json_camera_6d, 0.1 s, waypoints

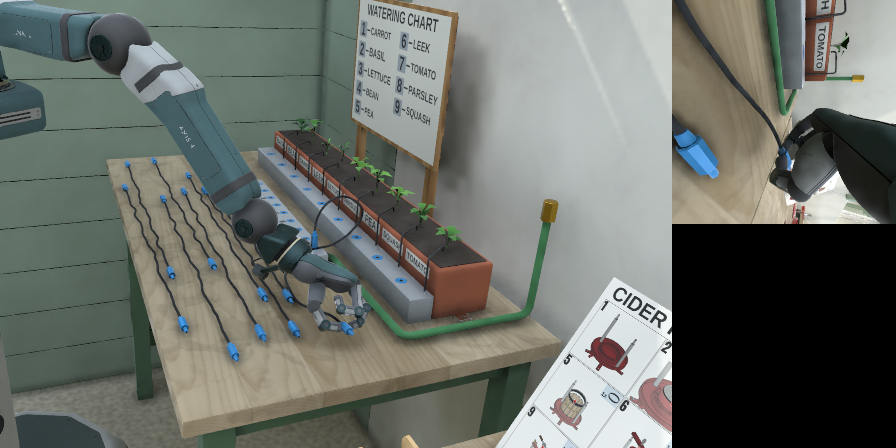R 17 176 1044, 23 92 -31, 94 -13 30, 2, tips 18 35 106, 19 58 108, 7 45 63. Base. Camera 1427, 6 -92 -39
{"arm": {"position": [0.017, 0.176, 1.044], "rotation": [-0.238, 0.366, 0.900, 0.944, -0.131, 0.303], "gripper": 0.002, "thumb": [0.018, 0.035, 0.106], "index": [0.019, 0.058, 0.108], "middle": [0.007, 0.045, 0.063]}, "base": [0.000, 0.000, 0.000]}

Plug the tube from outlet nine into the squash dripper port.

{"arm": {"position": [0.029, 0.105, 1.044], "rotation": [-0.055, 0.149, 0.987, 0.975, -0.204, 0.085], "gripper": 0.000, "thumb": [0.018, 0.042, 0.103], "index": [0.020, 0.049, 0.103], "middle": [0.007, 0.045, 0.063]}, "base": [0.000, 0.000, 0.000]}
